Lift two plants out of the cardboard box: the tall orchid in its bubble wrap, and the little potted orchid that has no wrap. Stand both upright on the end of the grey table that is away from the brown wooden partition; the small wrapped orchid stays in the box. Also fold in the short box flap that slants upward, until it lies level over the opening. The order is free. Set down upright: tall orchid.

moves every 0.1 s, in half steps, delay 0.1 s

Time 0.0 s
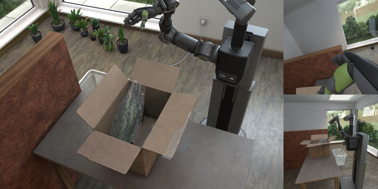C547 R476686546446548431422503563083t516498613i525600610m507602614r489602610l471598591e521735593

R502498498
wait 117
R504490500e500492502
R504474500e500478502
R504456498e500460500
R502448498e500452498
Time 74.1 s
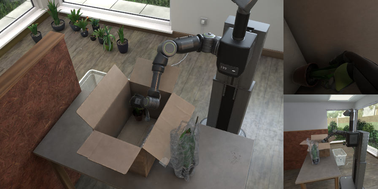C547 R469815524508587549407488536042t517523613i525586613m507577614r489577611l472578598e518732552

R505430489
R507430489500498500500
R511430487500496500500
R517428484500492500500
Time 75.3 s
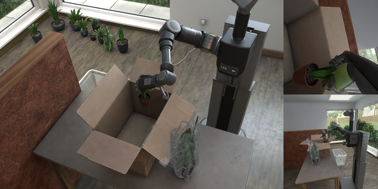C547 R483763509491587548401488502042t517523613i525586613m507577614r489577611l472578598e522710564

R545398464500470500500
R545398464500470500500
R551404463500468500500
R555414465500468500500
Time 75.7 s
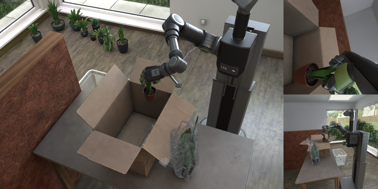C547 R491745503481587545402488483042t517523613i525586613m507577614r489577611l472578598e527703566

R567432466498466500500
R579452466498466500500
R593472467500466500500
R603488466502464500500
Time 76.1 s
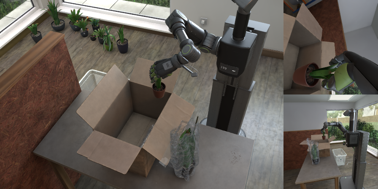C547 R505731495470588538410488458042t517523613i525586613m507577614r489577611l472578598e531698567

R609498468500464500500
R611504467500464500500
R608512470500464500500
R604520472500464500500t499505499
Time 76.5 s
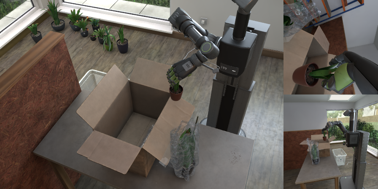C547 R527731488461587530424487436042t517523613i525586613m507577614r489577611l472578598e535694565

R596534473500464498500
R588548474500464498500
R578564477502466498500
R572578479500466500500e499510468
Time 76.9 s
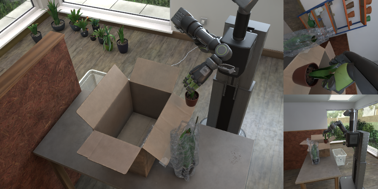C547 R545738482455587519442488419042t516523613i525586613m507577614r489577611l472578598e537692561

R567588482500468500500
R563592484500468500500
R559594484500468498500
R561596484500468498500
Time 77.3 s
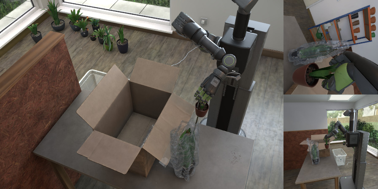C547 R558756478451587509462488408042t516523613i525586613m507577614r489577611l472578598e538694554

R561596484500468500500
R561596484500468500500
R561596484500468500500
R561596484500468498500
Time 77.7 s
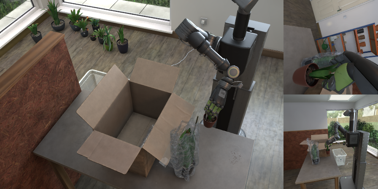C547 R570776475450587498483488402042t516523613i525586613m507577614r489577611l472578598e541697543

R561594482500468498500e524542433
R559594482500468500500e526548433
R553588485498470500500e526550439
R545580488498474500500
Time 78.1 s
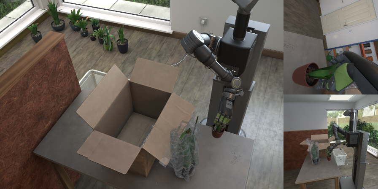C547 R582796471452587488506489401042t516523613i525586613m507577614r489577611l472578598e547705529

R531566491498482500500
R520552494500488500500
R510542497
R506540497
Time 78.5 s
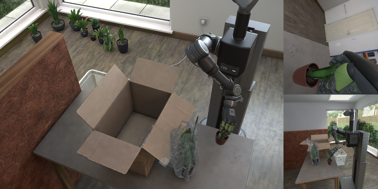C547 R588809469454587482517489402042t516523613i525586613m507577614r489577611l472578598e552713520

R502540500
R502540500
R500538500
R500534500
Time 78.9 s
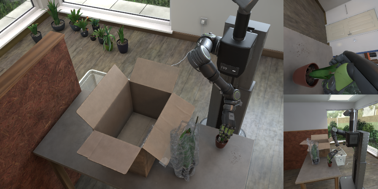C547 R588817469454587482517489402042t516523613i525586613m507577614r489577611l472578598e554719517

R500520502
R502506502500498500500
hold
hold
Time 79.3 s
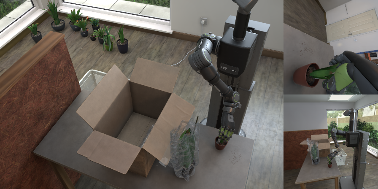C547 R588821469454587481518488402042t515523613i525586613m506577614r489577611l472578598e555723515

hold
Rt501503500m500498500
Rt501500500m500499500
Rt500499500i500501500m500501500r500501500l500501500
Rt500498500i500502500m500502500r500502500l500502500
Rt500498500i500503500m500503500r500503500l500503499
R500500500t500497500i500503499m500503500r500504500
Rt500490500i500508498m500511500r500512500l500508498
